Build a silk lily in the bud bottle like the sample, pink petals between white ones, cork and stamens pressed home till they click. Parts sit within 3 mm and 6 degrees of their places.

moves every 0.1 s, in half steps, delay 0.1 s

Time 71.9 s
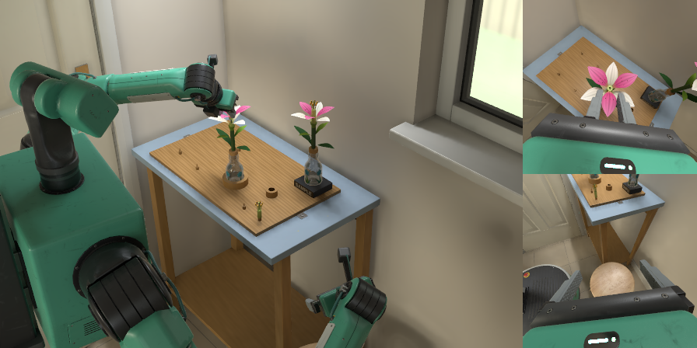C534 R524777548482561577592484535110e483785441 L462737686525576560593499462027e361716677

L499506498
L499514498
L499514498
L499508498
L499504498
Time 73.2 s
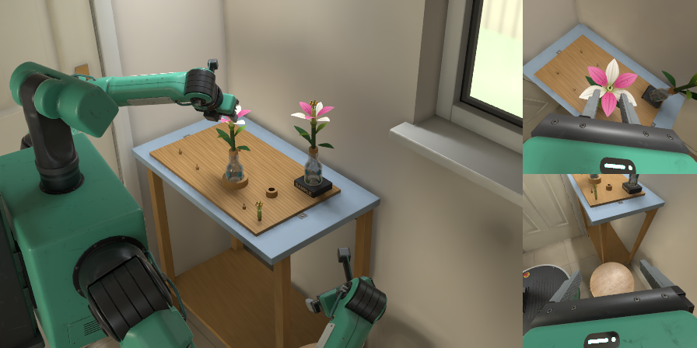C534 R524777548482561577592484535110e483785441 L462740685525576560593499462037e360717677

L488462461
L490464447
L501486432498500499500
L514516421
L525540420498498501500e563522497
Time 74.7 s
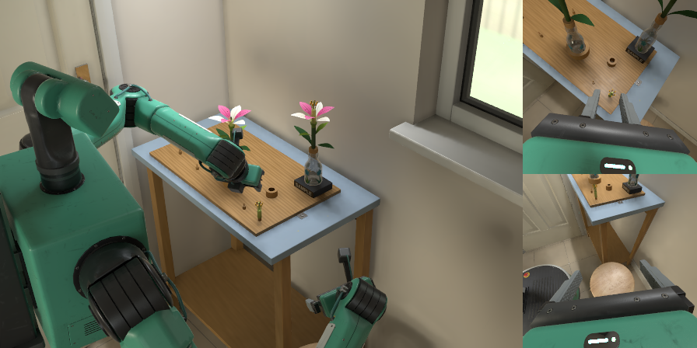C534 R525777548482561577592484535110e483785441 L479771639524578557593498463037e399724671

L505524504
L501512504
hold
hold
hold
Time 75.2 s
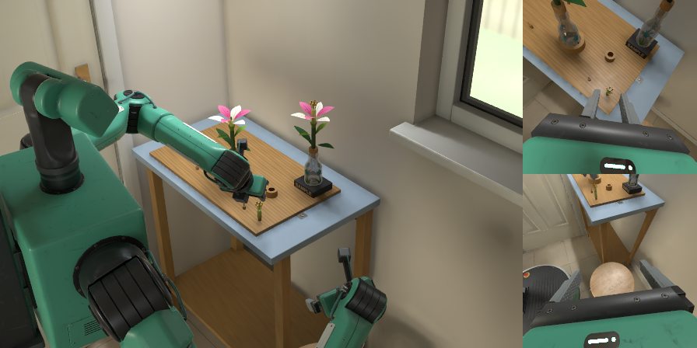C534 R525777548482561577592484535110e483785441 L480775640524579557593498463037e398725671

hold
hold
hold
hold
L498498501
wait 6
L503514505499500502500
L507528512
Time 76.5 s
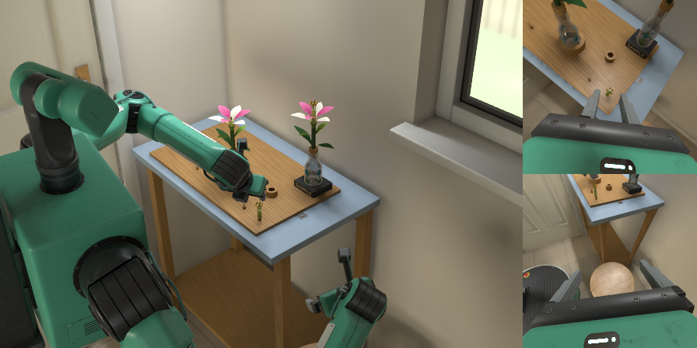C534 R525777548482561577592484535110e483785441 L480776640524579557593498463037e398726671

L509538519
L507540521502500501500
L505534518
L503522511500502500500
L500510506
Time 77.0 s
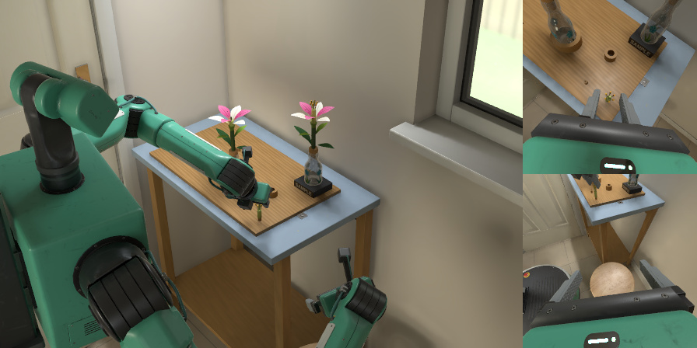C534 R525777548482561577592484535110e483785441 L483786645523579557593500463037e397729670

hold
hold
L499498498500500500463
hold
hold
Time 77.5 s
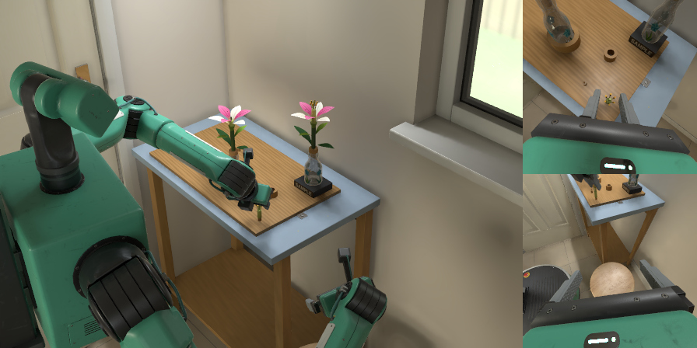C534 R525777548482561577592484535110e483785441 L483786646523579557593500463019e397729670

hold
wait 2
L498484499
L498466499e503480505
L498446499500506500500e495470509
L497430503500514500500e484464512
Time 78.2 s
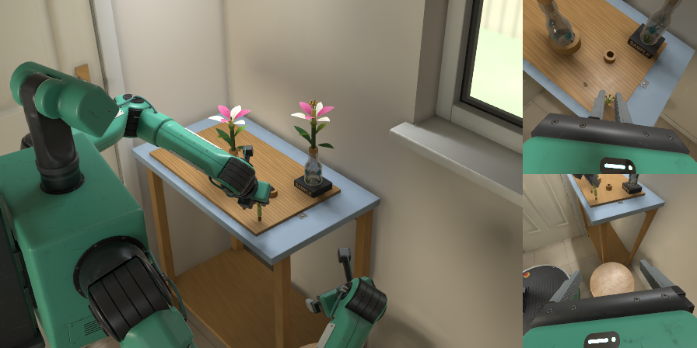C534 R525777548482561577592484535110e483785441 L483782646524579557593499462018e397726672

L493416509500524500500e465454519
L490408514500532500500e450448521
L486410519500536500500
L486416521500538500500
L483422524500538500500
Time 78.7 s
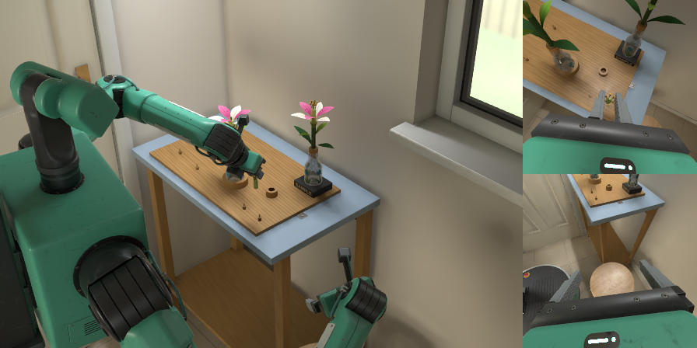C534 R524776548482561577592484535110e482785441 L480757650540579547577500436018e382713677

L480426526500538500500
L478430531500538500500
L475432535500538500500
L472436538500536500500
L469442543500536500500
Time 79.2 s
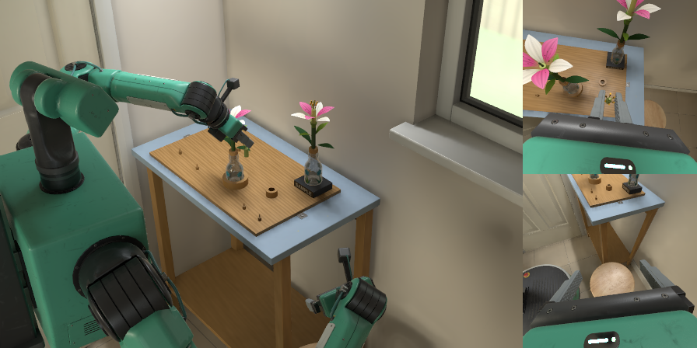C534 R524777548482561577592484535110e482785441 L475739658553579532552500415018e359705678

L467452549500534500500
L465462550500532500500
L465472548500528500500
L466482546500524500500
L470492539500518500500
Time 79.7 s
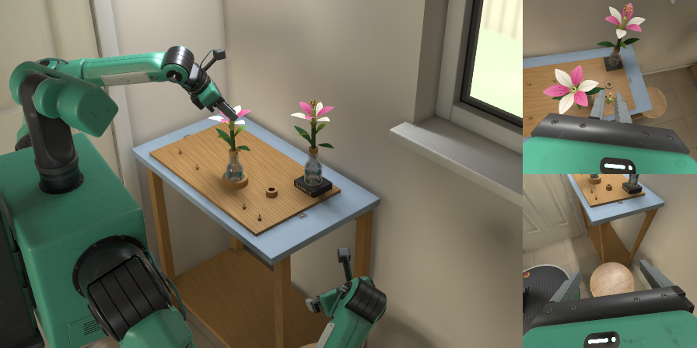C534 R524776548482561577592484535110e483785441 L466729671560578515525500403018e341703674

L476496533500514500500
L483498524500510500500
L487498515500506500500
hold
hold
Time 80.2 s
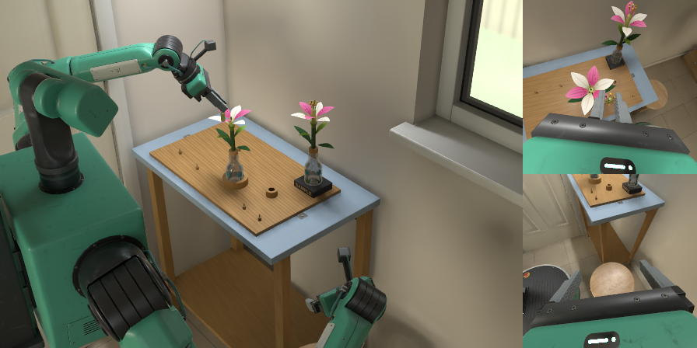C534 R524776549482561577592484535110e483785441 L461728679562578509515499401018e336704673

hold
L499498498
hold
hold
L499498496
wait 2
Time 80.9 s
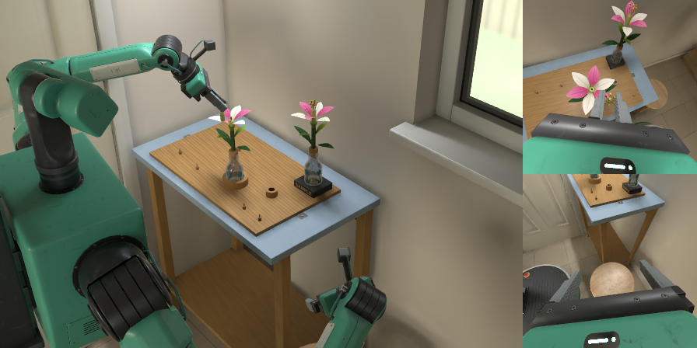C534 R524777549482561577592484535110e483785441 L461728679561578509515500401018e336704673

L499498498
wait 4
L502498507
L508498517
L511498526
L514498531502502499500
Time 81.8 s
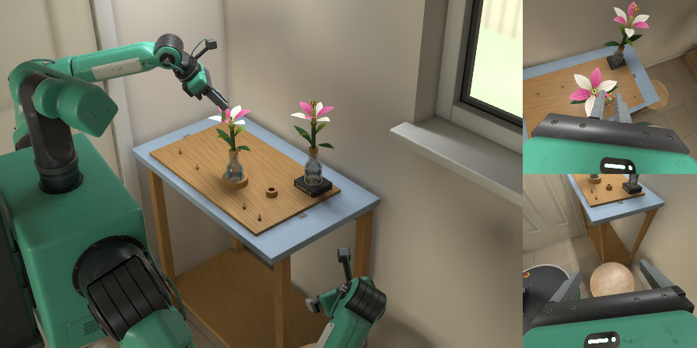C534 R524777549482561577592484535110e483785441 L462729683561578509515499401018e337704673

L514498531
Re502500501 L513500529e517494505
L508500521
L506498514
L502506507
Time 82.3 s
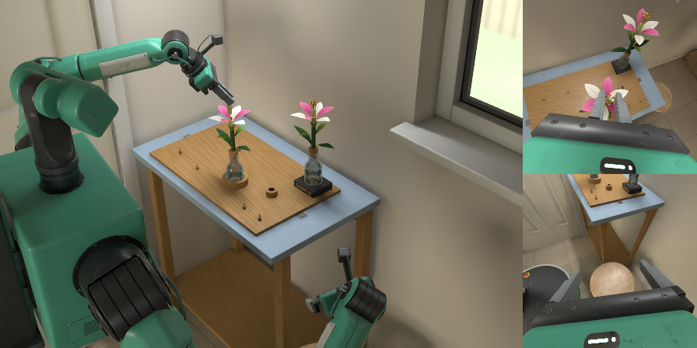C534 R524776549482561577592484535110e483785441 L466729690562578509514500401018e340703674

L499512502
L498512499
L499510498
L499508498
L499506498
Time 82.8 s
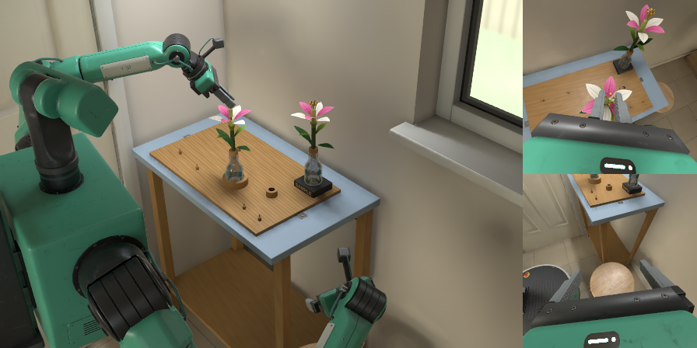C534 R524776549482561577592484535110e483785441 L466733691562578509514500401018e340704674

L499508498
L499508496
L501504496
hold
L499498498
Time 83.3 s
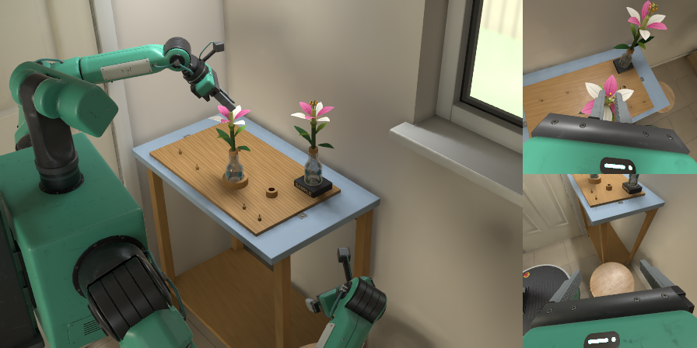C534 R524777549482561577592484535110e483785441 L466735691562578509514500401018e340704674

hold
hold
L499500498
L499504498
L499508498
L499512498
